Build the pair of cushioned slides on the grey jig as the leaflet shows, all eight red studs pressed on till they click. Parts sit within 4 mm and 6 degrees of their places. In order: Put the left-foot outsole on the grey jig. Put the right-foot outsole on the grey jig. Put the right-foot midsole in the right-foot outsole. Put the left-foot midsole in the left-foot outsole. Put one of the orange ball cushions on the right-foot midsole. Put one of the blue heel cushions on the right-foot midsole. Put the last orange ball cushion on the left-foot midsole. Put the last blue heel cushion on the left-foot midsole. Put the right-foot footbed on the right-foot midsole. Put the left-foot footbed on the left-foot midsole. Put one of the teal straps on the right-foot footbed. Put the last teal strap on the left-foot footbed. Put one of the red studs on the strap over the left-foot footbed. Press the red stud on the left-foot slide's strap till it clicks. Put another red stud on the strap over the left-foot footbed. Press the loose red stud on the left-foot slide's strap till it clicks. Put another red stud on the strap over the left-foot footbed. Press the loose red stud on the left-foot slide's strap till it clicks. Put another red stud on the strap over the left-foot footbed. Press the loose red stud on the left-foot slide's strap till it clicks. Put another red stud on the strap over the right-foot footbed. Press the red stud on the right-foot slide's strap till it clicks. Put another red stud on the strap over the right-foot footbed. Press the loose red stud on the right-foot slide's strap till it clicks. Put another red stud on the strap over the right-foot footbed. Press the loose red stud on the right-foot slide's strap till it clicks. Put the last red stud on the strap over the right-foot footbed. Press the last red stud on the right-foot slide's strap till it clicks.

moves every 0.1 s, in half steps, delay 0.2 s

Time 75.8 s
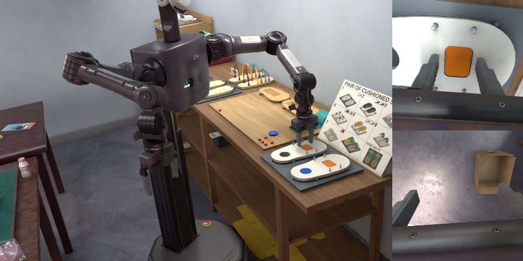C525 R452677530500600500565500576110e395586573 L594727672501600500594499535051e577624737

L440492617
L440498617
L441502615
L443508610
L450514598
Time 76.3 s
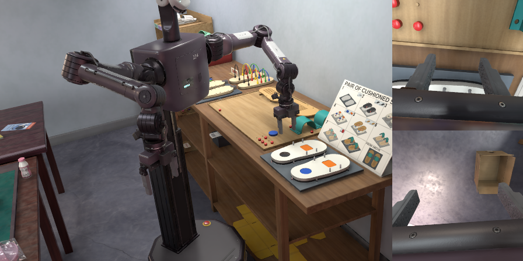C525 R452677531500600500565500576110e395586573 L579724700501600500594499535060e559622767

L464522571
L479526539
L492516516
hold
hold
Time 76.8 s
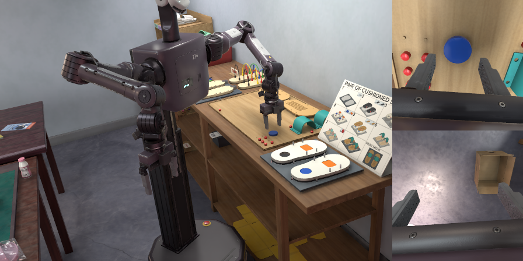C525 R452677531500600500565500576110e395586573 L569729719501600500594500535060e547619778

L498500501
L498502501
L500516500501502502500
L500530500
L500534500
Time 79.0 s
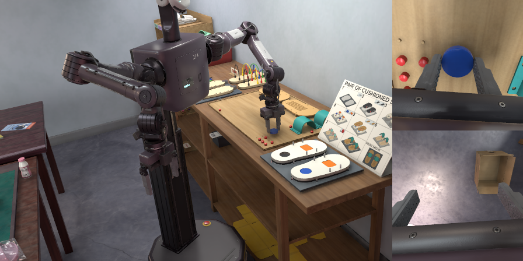C525 R452677531500600500565500576110e395586573 L570730716500600500594500534044e553620774

L503474380e584506405
L502484378e579504392
L500490379e567508384
L500496379e555508380
L501500381499498498500e541512377
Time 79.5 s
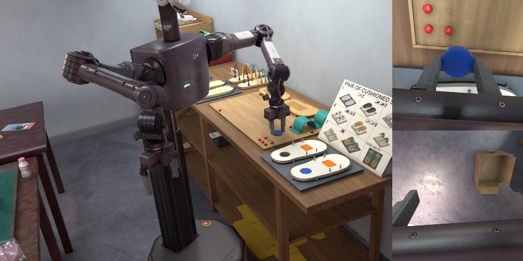C525 R452677530500600500565500576110e395586573 L571723684500600501594500534044e573623747

L500508394e526514390
L500516416e514512408
L500526452
L499532483
L500522500
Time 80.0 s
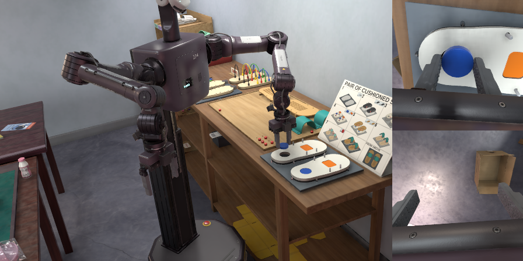C525 R452678530500600500565500576110e395586573 L571725655500600501594499535044e579626721

hold
hold
hold
L500502504498502501500
L500504506
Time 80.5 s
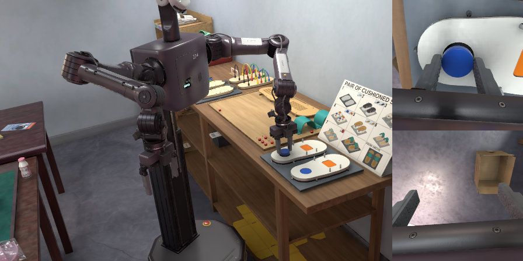C525 R452677531500600500565500576110e395586573 L571729654500600500594499535044e579627720

L500506506
L499508503
L499510503
L499512503
hold
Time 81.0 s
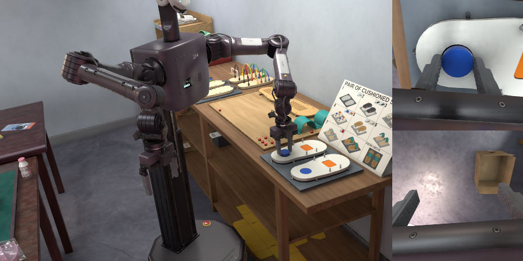C525 R452677531500600500565500576110e395586573 L571731655500600500594500534044e579628721

L501502502500500500512
hold
hold
hold
hold
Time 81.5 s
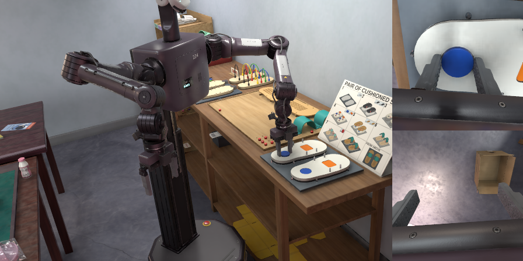C525 R452677531500600500565500576110e395586573 L571732655500600500594500534044e579629720

hold
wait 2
L504482516498510501500
L510464535498522501500
L520462559500538500500
L527472582500554500540
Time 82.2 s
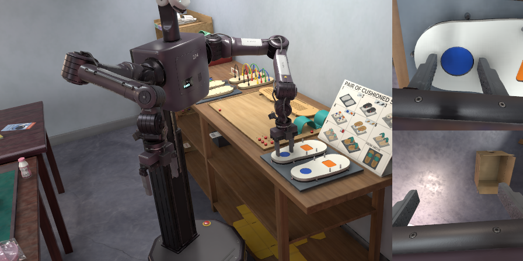C525 R452678530500600500565500576110e395586573 L573728658500600499596500526056e579627725

L532480593500562500540
L532484595500566500540
L533488592500566500540e471482577
L533490592500566500540e467482572
L533492592499566498534
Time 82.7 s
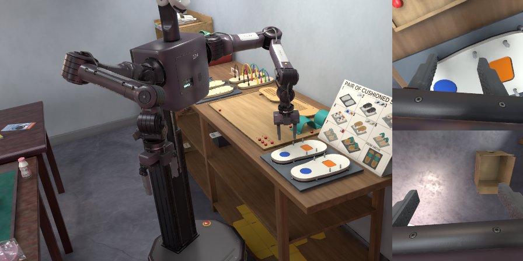C525 R452677531500600500565500576110e395586573 L580723679500600499597500476069e572621748

L532494593501566497500
L532494593502566499500
L533494592500566500500
L534496594500566500500
L532496593502564499500
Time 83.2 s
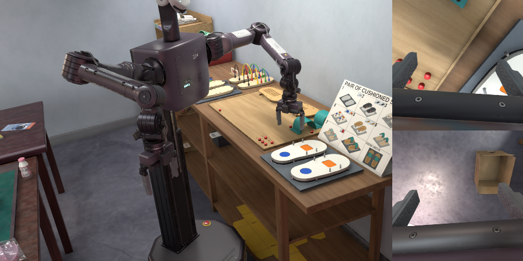C525 R452677531500600500565500576110e395586573 L590721704500600499564500423110e560620767

L532498593501566497500
L531498591499566498500
L531500591500566500500
L533500592500566500500e476506514
L533502592500566500500
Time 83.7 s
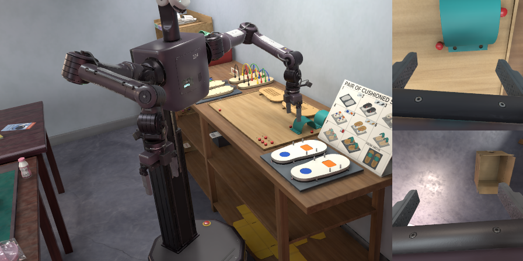C525 R452677531500600500565500576110e395586573 L600721733500600500501500400110e549620776

L531502591501566497500
L529502592501566497500
L533502592500564500500
L533506592500566500500
L533508590501566497500
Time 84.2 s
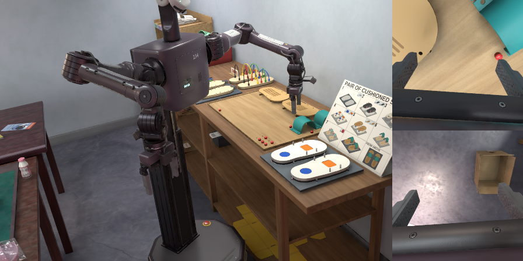C525 R452677531500600500565500576110e395586573 L608722756500600499448499415110e546620779

L531510591501566497500
L529514586500562500500
L521518567500548500500
L514520546502534499500
L506512526502518499500
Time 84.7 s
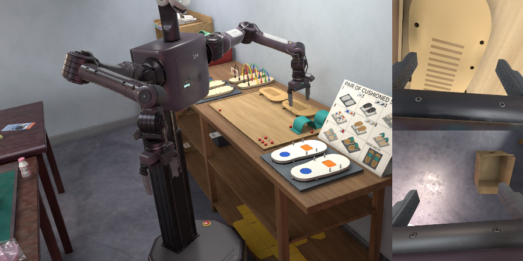C525 R452677531500600500565500576110e395586573 L617725780499600499409499458110e552620774

hold
hold
hold
hold
hold
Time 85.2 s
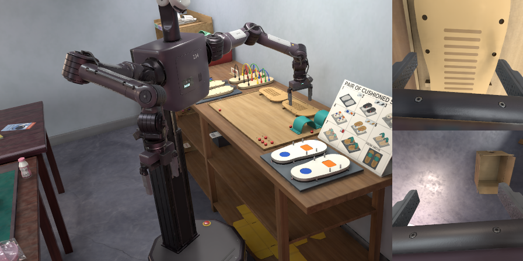C525 R452677531500600500565500576110e395586573 L619728784500600500405500469110e554621772

hold
L497498497
hold
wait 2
B496502500
B485507500
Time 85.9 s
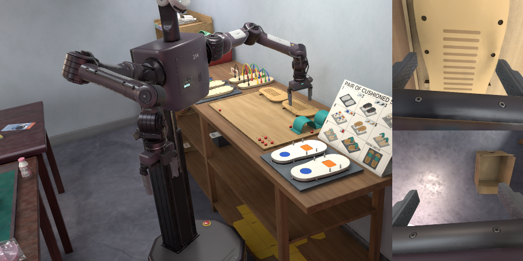C525 R452677531500600500565500576110e395586573 L618728784500600500405500469110e554621772

B471514499
B460519498
B455522498
B457521499
B466517500
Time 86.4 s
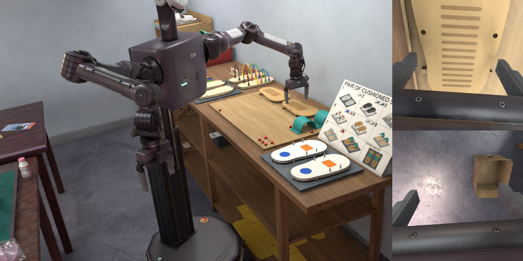C525 R444677548500600500565500576110e386586590 L611727800500600500405500469110e547621789

B480509500
hold
hold
hold
hold
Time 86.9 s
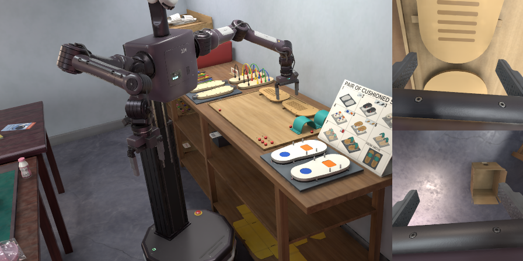C525 R439677558500600500565500576110e383586600 L607728810500600499405500469110e543621798

hold
hold
hold
hold
hold
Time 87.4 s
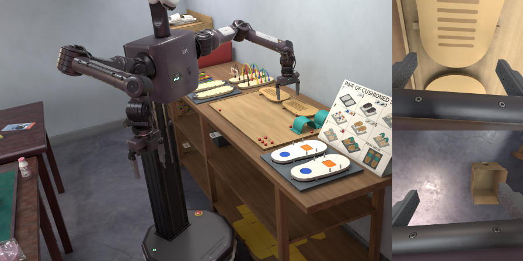C525 R440677558500600500565500576110e383586600 L607728810500600500405500469110e543621798

hold
L499522498500502500500
L502542495
L508536482499502498500
L513518469
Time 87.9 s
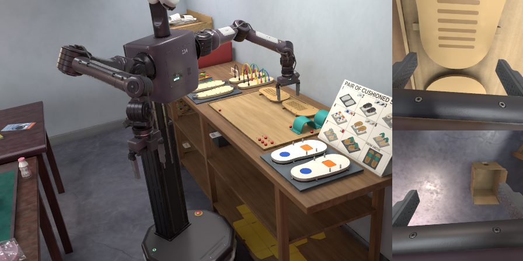C525 R440677557500600500565500576110e383586600 L607731809499600500405499470110e546622795

L512506460
L508500466
L503498481
hold
hold
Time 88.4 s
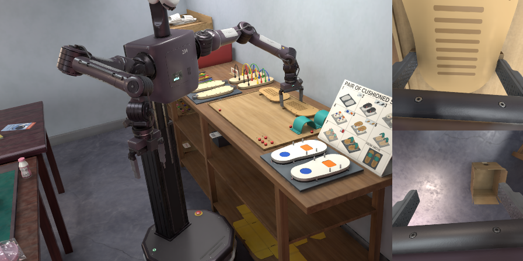C525 R440677557500600500565500576110e383586600 L611735801500600500404500471110e548623793

L498498501500500500466
hold
hold
hold
hold
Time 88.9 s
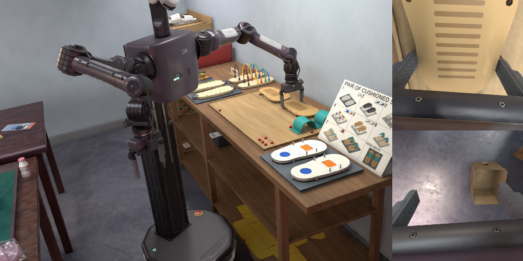C525 R440677557500600500565500576110e383586600 L611735801500600500404500471109e548623793

hold
hold
hold
hold
hold
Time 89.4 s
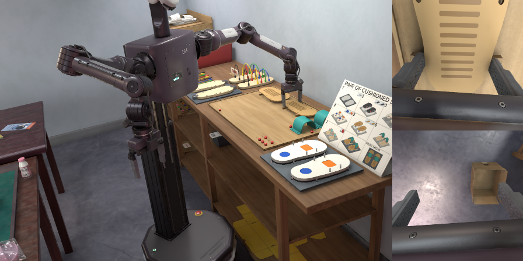C525 R440677557500600500565500576110e383586600 L611735801500600500404500471085e548623793

hold
L497472499
L495448493
L484442466500500500496
L469450437
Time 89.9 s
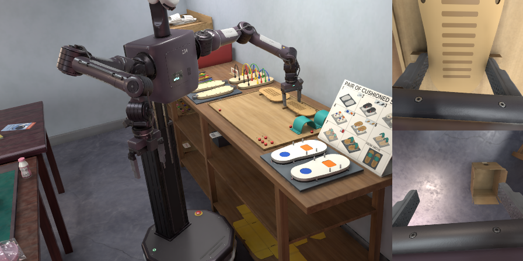C525 R440677557500600500565500576110e383586600 L611732801500600500404500471079e546622795

L458460409
L453470392
L452480384
L453486381
L454490378500498500500
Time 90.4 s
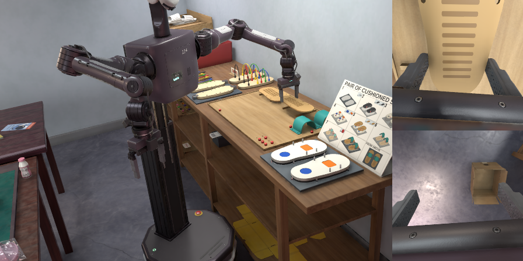C525 R440677557500600500565500576110e383586600 L601721779500600500404500471079e538619802

L455492380500496500500
L458494379497488499500
L458496379497482499500
L460498378497476497500
L465498378498472496500e555504440
